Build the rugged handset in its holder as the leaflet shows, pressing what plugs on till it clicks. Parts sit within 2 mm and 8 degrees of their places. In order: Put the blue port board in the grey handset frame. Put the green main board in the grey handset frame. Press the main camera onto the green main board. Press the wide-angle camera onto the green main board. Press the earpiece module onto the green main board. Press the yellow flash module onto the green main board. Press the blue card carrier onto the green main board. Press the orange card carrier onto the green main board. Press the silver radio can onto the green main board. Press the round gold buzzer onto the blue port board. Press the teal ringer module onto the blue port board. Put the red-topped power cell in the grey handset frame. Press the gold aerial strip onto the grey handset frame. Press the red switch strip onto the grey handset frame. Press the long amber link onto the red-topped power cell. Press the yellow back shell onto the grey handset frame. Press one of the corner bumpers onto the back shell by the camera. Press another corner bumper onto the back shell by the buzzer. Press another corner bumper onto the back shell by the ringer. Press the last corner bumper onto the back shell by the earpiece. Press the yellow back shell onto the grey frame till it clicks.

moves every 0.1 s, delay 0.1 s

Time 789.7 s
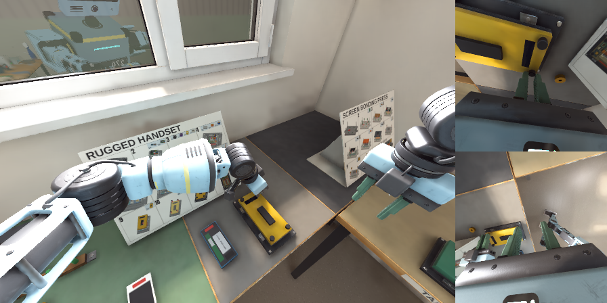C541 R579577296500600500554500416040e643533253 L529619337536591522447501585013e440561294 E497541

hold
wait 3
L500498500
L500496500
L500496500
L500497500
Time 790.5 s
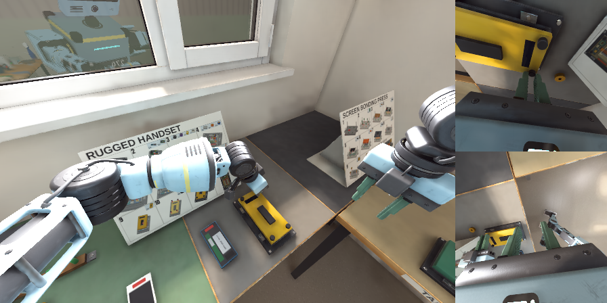C541 R579577296500600500554500416040e643533253 L529618337536591522447501585013e440561294 E497541

L500499500
L500502500
L500503500
L500503500
L500504500
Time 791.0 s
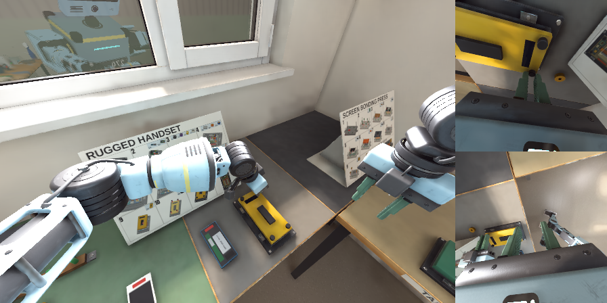C541 R579577296500600500554500416040e643533253 L529618337536590522447501585013e440561294 E497541

L500504500
hold
L500501500
hold
hold
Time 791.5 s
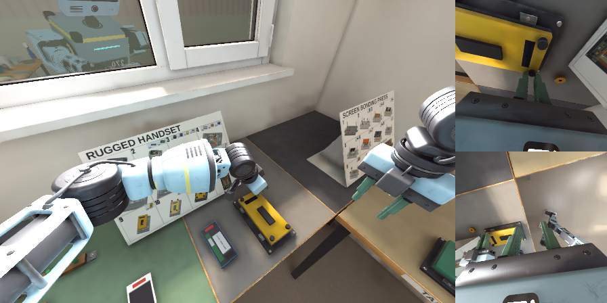C541 R579577296500600500554500416040e643533253 L529619337536591522447501585013e440562294 E497541

L500500500500500500510
L500500500500500500506
hold
hold
L500499500
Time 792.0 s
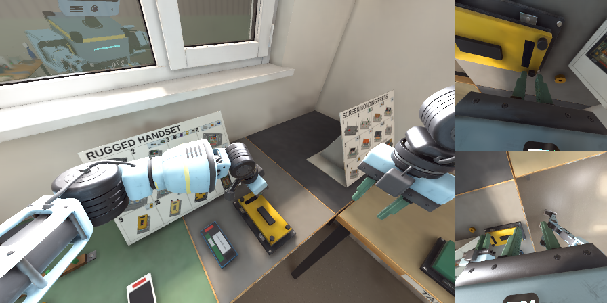C541 R579578296500600500554500416040e643533253 L529619337536591522447501585019e440562294 E497541

L500494500
L500489500499499500500
L499492500496496504500
L499497500492491508503
L499501499487486512500
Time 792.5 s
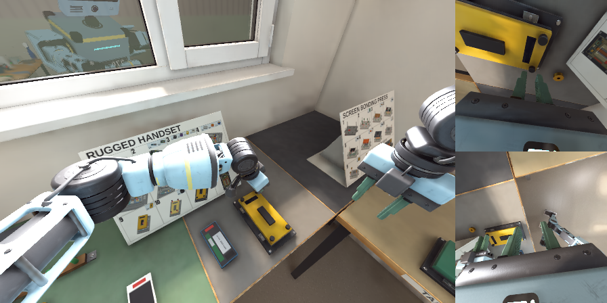C541 R579577296500600500554500416040e643533253 L529616337532593520443502582019e441560294 E497541

L498502499485483515500
L498501498487483516500
L498500498489485514500
L498500499492488511500
L499500500495492508500
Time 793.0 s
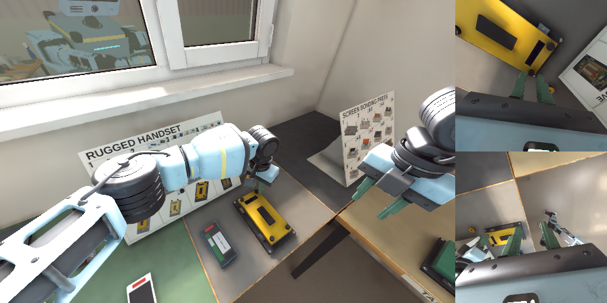C541 R579578296500600500554500416040e643533253 L528617336505600501421503562022e461555293 E497541

L499500500498496504500
hold
hold
hold
hold
hold
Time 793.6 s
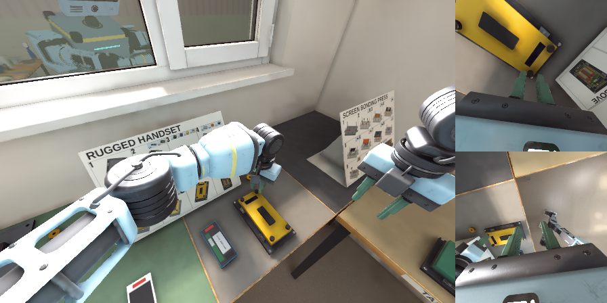C541 R579578296500600500554500416040e643533253 L528617336499600499418500557022e467555291 E497541

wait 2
L501502499500500500478
L501503499501500499500
L501503499
L500503500
L500503500
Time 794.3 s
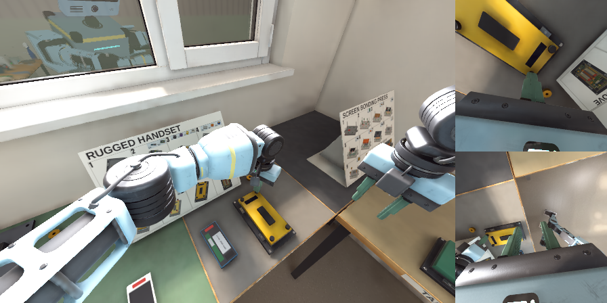C541 R579578296500600500554500416040e643533253 L528617336500600500418500557000e466555291 E497541

L500503500
L500503500
L500504500
L500506500
L500507500
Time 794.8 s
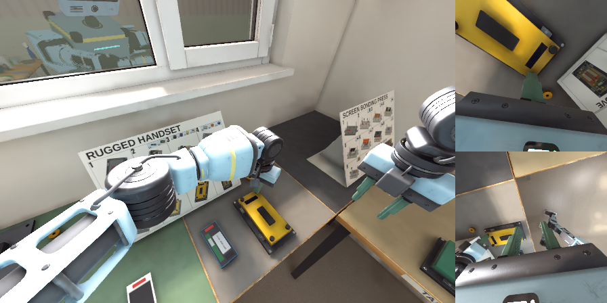C541 R579577296500600500554500416040e643533253 L528619336500600500418500557000e466556291 E497541

L500511500
L500515500
L500516500
hold
hold
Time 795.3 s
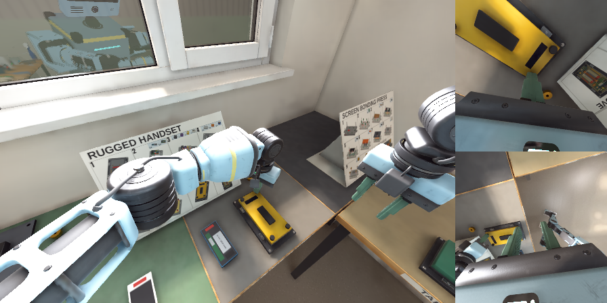C541 R579578296500600500554500416040e643533254 L528620337500600500418500557000e467557291 E497541

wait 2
L500509500
L500504500
L500500500
L500497500500500500520
hold
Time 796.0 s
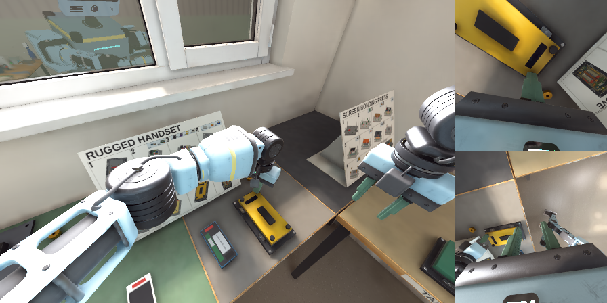C541 R579577295500600500554500416040e643533253 L528619336500600499418500557000e467556291 E497541

hold
L500500500
hold
L500502500
L500504500e500499500
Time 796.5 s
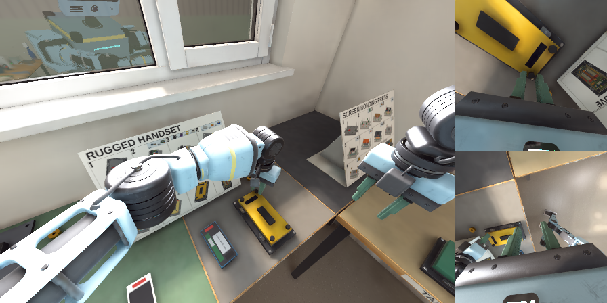C541 R579577296500600500554500416040e643533253 L528618336500600500418500557020e466556291 E497541

L500505500e500499500
L500504500
hold
L500501500500500500480
hold
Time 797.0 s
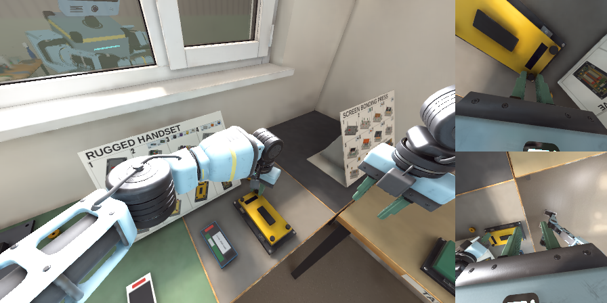C541 R579577295500600500554500416040e643533253 L528620336500600500418500557020e467556291 E497541

hold
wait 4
L500499500
hold
hold
hold
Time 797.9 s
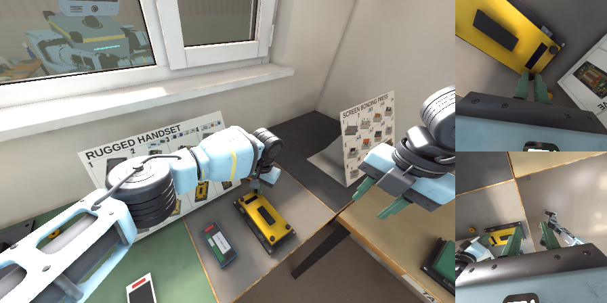C541 R579577295500600500554500416040e643533253 L528620336500600500418500557013e467556291 E497541

hold
hold
L500501500
L500501500500500500510
L500501500500500500506
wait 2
L500499499
L500493499
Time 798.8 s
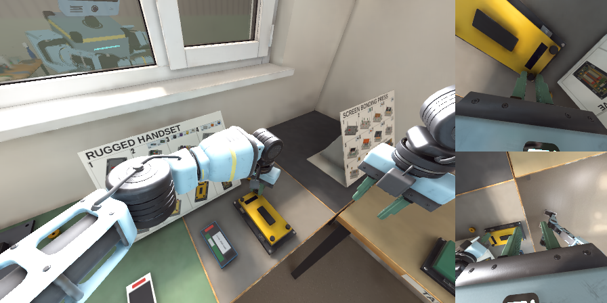C541 R579577295500600500554500416040e643533253 L528620336500600500418500557019e467556291 E497541

L500487498500501500523
L503489489500507500500
L505495478500515500540
L506499469500520500528
L507499465500522500532
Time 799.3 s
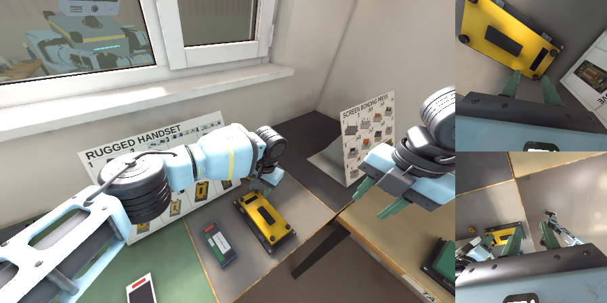C541 R579577295500600500554500416040e643533253 L529616331500600500425500566050e463554292 E497541

L507500464499518500500e492498502
L507501467499513500500
L505503478
L503507488500502500500
L501509496
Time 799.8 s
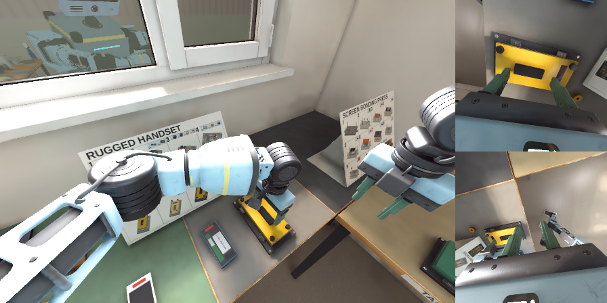C541 R579577296500600500554500416040e643533253 L533617314500600500446500584082e459555293 E497541

L500509499500500500495
L500507500
L500506500
L500504500
L500502500499500500460
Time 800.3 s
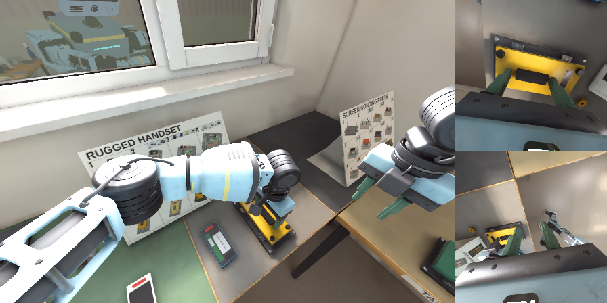C541 R579577295500600500554500416040e643533253 L533621313500600500447500585077e460557293 E497541

L500501500500500500460
L501501499500500500460
L501501499500500500490
L500501499499500499490
L500501499499500499490
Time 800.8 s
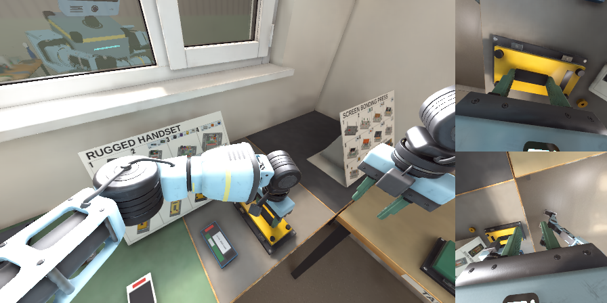C541 R579577296500600500554500416040e643533253 L533621313500600500446500584063e460557292 E497541

L501501499500500500500
hold
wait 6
L500500500
L500499500
L500498500
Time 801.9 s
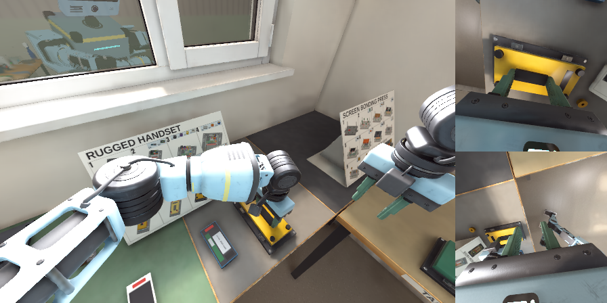C541 R579577295500600500554500416040e643533253 L533621313500600500447500584063e460557292 E497541

hold
hold
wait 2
L501498500
L500496500
L500493500
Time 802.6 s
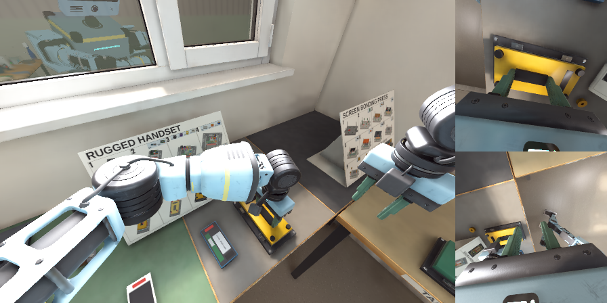C541 R579577295500600500554500416040e643533253 L533620313500600500447500584063e460557293 E497541

L500493501
L500495501
L500498500
hold
hold
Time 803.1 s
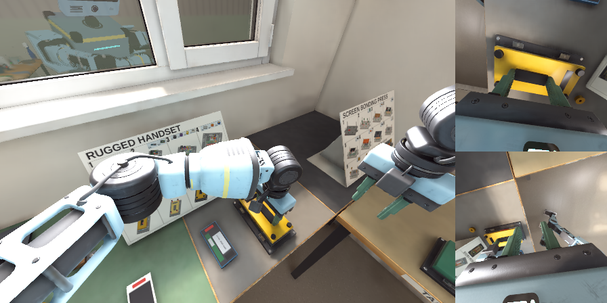C541 R579577295500600500554500416040e643533253 L533618313500600500447500585063e459556293 E497541

hold
L500503500
L500505500
L500506500
L500505500
L500505500
